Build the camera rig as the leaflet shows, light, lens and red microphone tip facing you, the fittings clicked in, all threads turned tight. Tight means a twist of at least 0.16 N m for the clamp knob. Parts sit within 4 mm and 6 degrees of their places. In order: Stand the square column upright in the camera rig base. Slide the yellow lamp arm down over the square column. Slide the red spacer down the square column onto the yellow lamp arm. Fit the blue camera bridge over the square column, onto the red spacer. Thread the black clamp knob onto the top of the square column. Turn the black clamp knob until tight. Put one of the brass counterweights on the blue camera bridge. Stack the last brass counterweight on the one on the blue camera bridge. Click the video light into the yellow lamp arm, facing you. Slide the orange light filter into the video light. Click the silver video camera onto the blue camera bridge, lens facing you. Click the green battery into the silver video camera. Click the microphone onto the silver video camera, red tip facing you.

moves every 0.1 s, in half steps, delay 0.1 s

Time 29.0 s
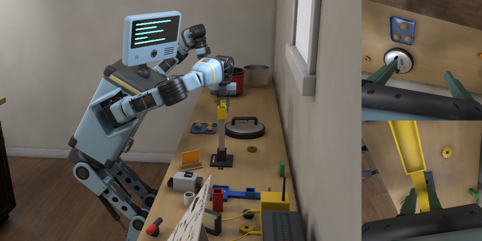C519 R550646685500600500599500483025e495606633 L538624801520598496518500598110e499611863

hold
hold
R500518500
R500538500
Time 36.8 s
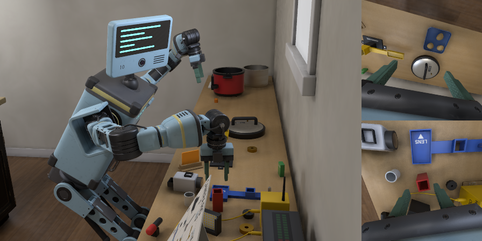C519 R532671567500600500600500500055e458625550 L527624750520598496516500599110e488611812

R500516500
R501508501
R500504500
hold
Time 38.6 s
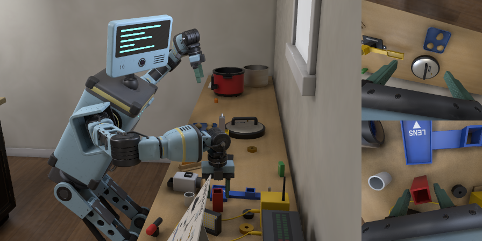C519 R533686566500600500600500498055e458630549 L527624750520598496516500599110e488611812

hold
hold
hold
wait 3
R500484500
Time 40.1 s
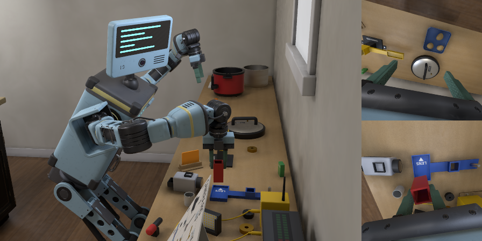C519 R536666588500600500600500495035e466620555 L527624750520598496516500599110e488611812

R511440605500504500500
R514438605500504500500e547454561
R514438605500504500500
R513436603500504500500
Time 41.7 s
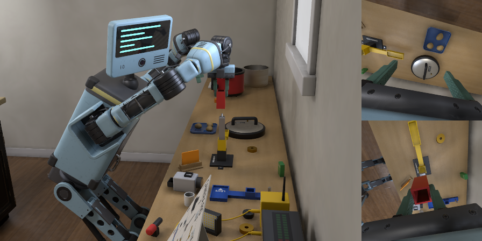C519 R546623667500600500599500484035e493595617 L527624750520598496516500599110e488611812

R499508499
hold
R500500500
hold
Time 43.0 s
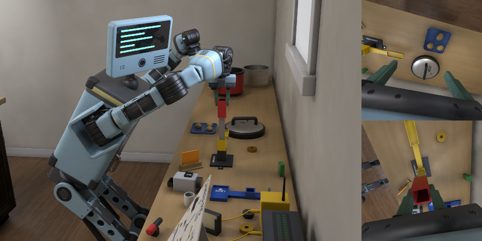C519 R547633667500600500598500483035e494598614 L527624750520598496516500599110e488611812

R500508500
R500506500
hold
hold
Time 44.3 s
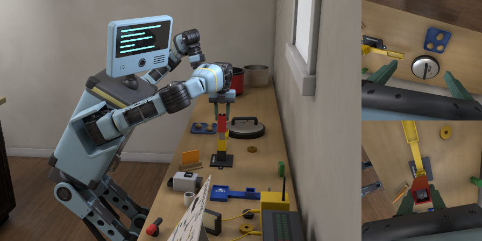C519 R547651667500600499598499483035e497606608 L528624750520598496516500599110e488611812

R500530500
R500522500
R500514500
R500506500
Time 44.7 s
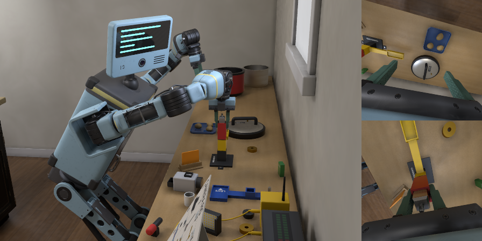C519 R547658667500600500598499483035e498609607 L527624750520598496516500599110e488611812

hold
hold
R500502500500500500515
hold
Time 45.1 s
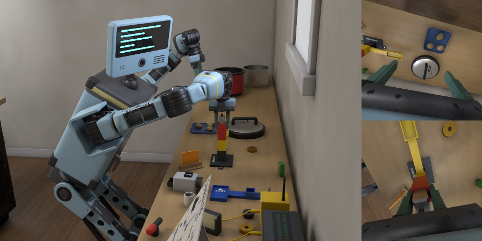C519 R547659667501600499598499483035e498609607 L527624750520598496516500599110e488611812

hold
R500500500
R500490500
R500474500
R499454501
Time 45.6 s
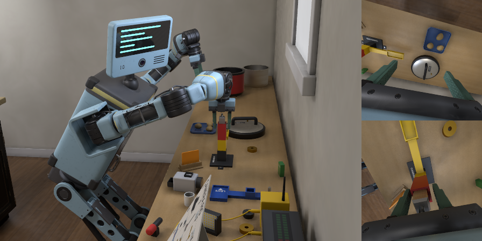C519 R547659667501600499598499483050e498609607 L527624750520598496516500599110e488611812

R499438501
R500426500500498500505e487464518
R500418497
R503444469500484500500
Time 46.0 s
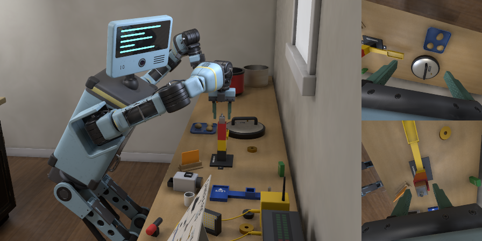C519 R547646667501600500599499483055e496603609 L527624750520598496516500599110e488611812

R507500422499458501500
R512544390499442501500
R513564383501436501500e487544402
R512568387501434501500e483546409
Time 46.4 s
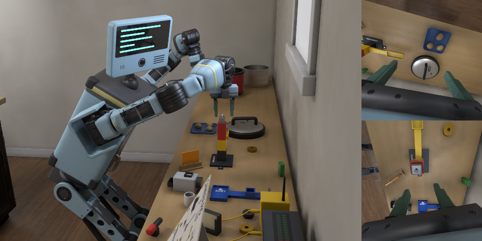C519 R548643653500600499600500510055e494605600 L527624750520598496516500599110e488611812

R510568388500434500500e479548417
R512568387500434500500e475548424
R512566384500434500500e470542431
R513564383500432500500e472540441
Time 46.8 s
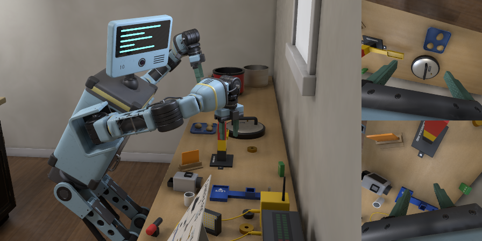C519 R551658628500600500583500556055e490615581 L527624750520598496516500599110e488611812

R512560384500432500500e469538446
R512558390500436500500
R510556400500442500500
R509554421499452501500
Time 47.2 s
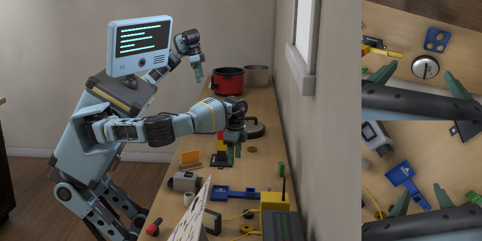C519 R553671602500600501546499589055e483624569 L527624750520598496516500599110e488611812

R507550448499464499500
R504542473499478499500
R500532489
R500520497
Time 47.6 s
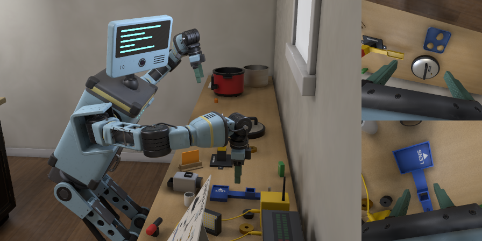C519 R555683589500600500520500598055e481630565 L527624750520598496516500599110e488611812

R500512500
hold
R499502501
hold
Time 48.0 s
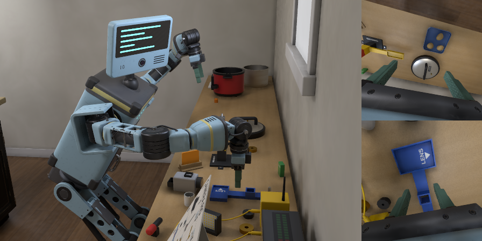C519 R555686589500600500519500598055e481632565 L527624750520598496516500599110e488611812

hold
hold
R501512499
R503524497
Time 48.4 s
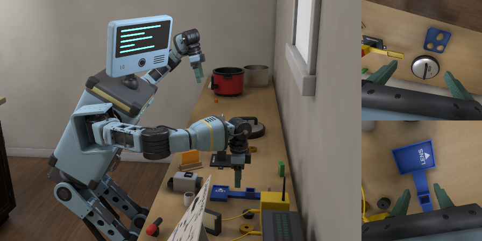C519 R554686589500600500519500598055e481632565 L527624750520598496516500599110e488611812

R501534496e499510499
R500540497e499508499
R500538500e499514499
R500534500e499518499
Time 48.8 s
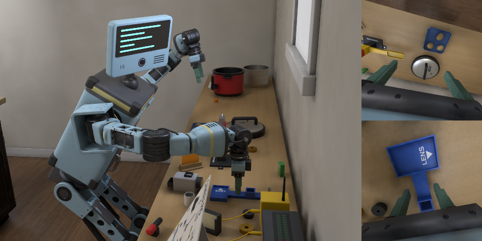C519 R555694588500600500519500598055e481634564 L527624750520598496516500599110e488611812

R500524500e499514499
R501514499e500508500
R500508500e500504500
Re500500500
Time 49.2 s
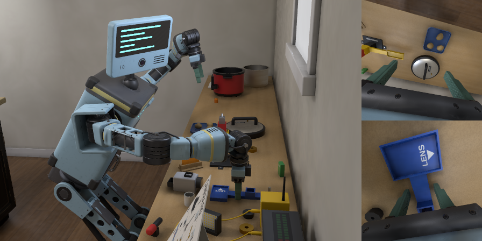C519 R555698588500600500519500598055e481637564 L527624750520598496516500599110e488611812

hold
R500500500500500500469
R500500500
hold
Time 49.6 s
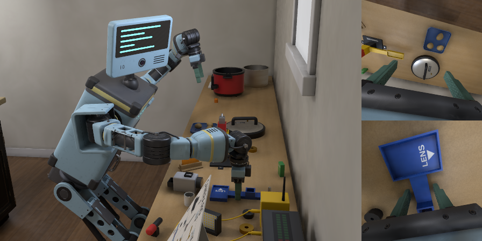C519 R555699588500600500519500598045e481637564 L527624750520598496516500599110e488611812

hold
hold
hold
R500484500500500500490
R501466504500496500500
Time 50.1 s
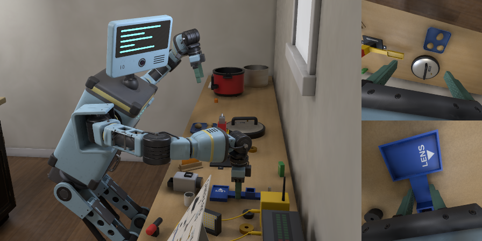C519 R555699588500600500519500598035e481637564 L527624750520598496516500599110e488611812

R501442518500482500500
R501426538500468500500
R501418561500454500500e517458523
R501418581500442500500e525458534
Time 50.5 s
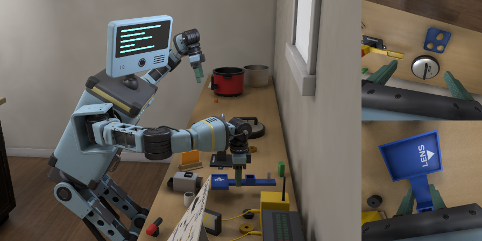C519 R555685594500600500502500600035e482632566 L527624750520598496516500599110e488611812

R503418591500438500500e527460541
R503420593500438500500e531464548
R503420591500438500500e531462554
R503418591500438500500e527458558
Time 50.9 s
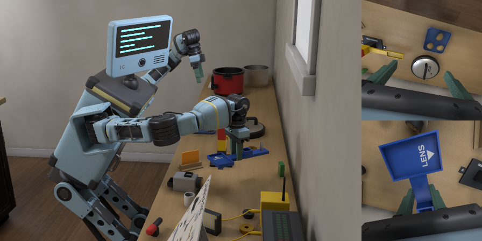C519 R556667614500600500456500590035e488624574 L528624750520598496516500599110e488611812

R503418588500438500500e525460562
R503416588501438499500e525460568
R504416586501440499500e520456574
R503416585500440500500
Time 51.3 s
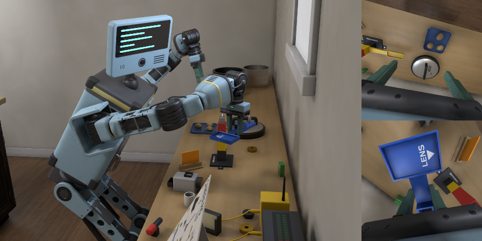C519 R556649633500600500420500560035e494615588 L528624750520598496516500599110e488611812

R501422581500444500500
R501436572500450500500
R503464557500462500500
R503492540500476500500
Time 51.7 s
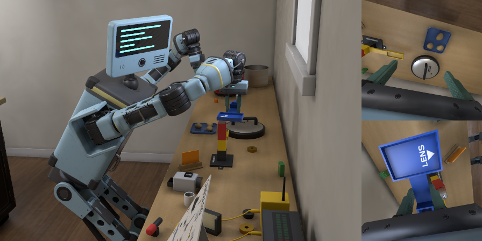C519 R557634650499600500403499524035e497607606 L527624750520598496516500599110e488611812

R501512521501488499500
R500518506
R499514499
R500508500
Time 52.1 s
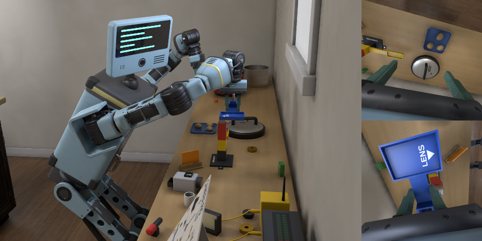C519 R557637654500600501401500516035e498607610 L528624750520598496516500599110e488611812

hold
hold
hold
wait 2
R479502501
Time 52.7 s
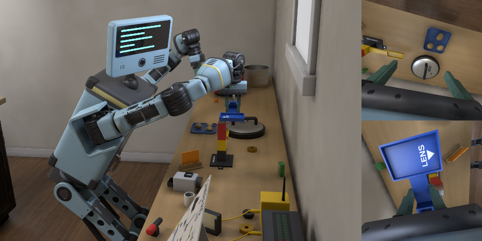C519 R557637654500600501401500516035e499608610 L527624750520598496516500599110e488611812

R458506506e487488462
R448512507499502501500e480478460
R449514506
R466522503
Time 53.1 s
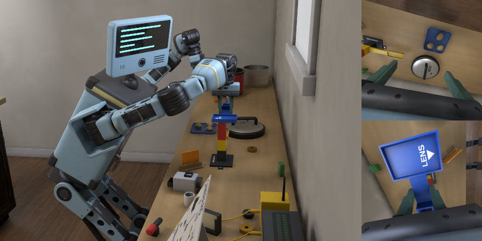C519 R548639655500600500401500517035e496606603 L527624750520598496516500599110e488611812

R486526503
R497524500
R500518500
R500514500
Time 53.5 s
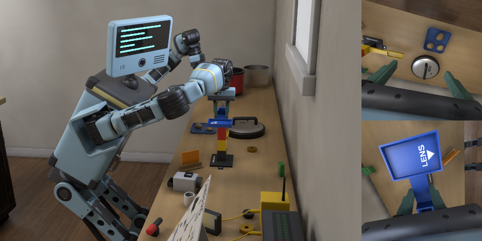C519 R545644656499600500401499517035e496608599 L528624750520598496516500599110e488611812

R500512500
R500510500
R500506500
R500502500
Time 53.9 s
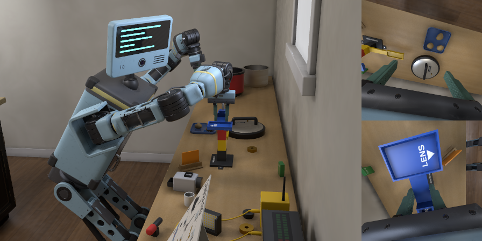C519 R545647656500600500401500517035e496609598 L528624750520598496516500599110e488611812

hold
hold
R500508500
R500516500
R500520500
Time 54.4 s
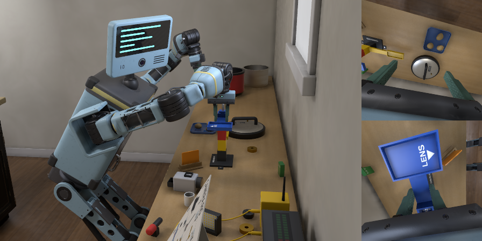C519 R545648656500600500401500517035e496610598 L527624750520598496516500599110e488611812

R500520500
R499514499
R499506499
R500502500
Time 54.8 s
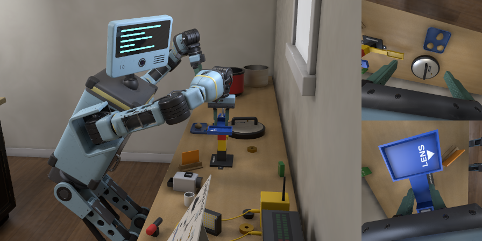C519 R545652656500600500401500517035e497612597 L528624750520598496516500599110e488611812

hold
hold
R500502500500500500515
hold
hold
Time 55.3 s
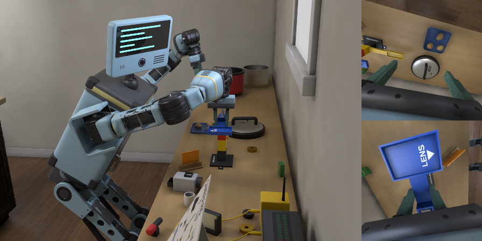C519 R545652656500600500401500517035e497612597 L527624750520598496516500599110e488611812

hold
R500492500
R500476500e496482507
R500454500e493474510
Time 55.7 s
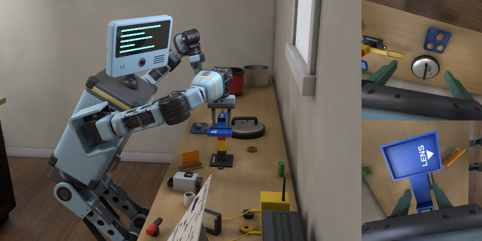C519 R545652656500600500401500517050e497612597 L527624750520598496516500599110e488611812

R500438497e491468514
R504440470500496500510
R510458425500488500500
R514484390500482500500
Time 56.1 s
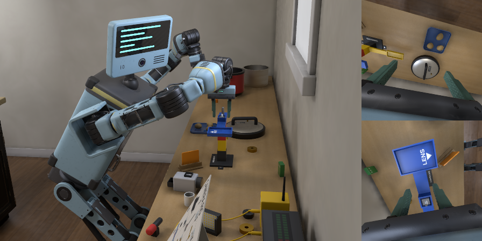C519 R545640653500600500401500516056e495606598 L527624750520598496516500599110e488611812

R516510374500482500500e473514428
R516528374500482500500
R516536377500480500500
R517542378500480500500
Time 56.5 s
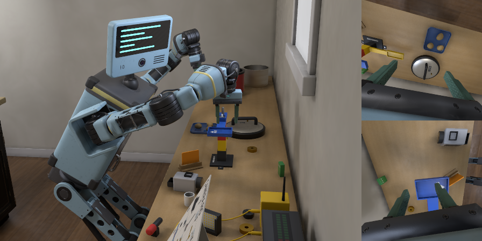C519 R549641627500600500400500503060e489609583 L527624750520598496516500599110e488611812

R517544378500480500500e473528448
R516548380499480499500e473524453
R516552383499482499500e476532459
R516556385500482500500e482532467
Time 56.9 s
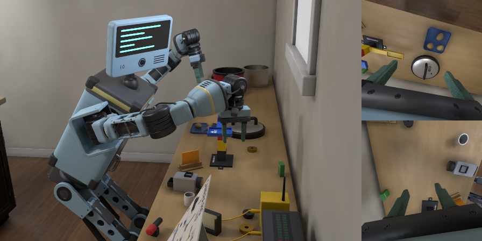C519 R552651600500600500401500487060e483616571 L527624750520598496516500599110e488611812

R516560385500480500500
R516562388499480499500
R516568391499480499500
R514570401499482499500
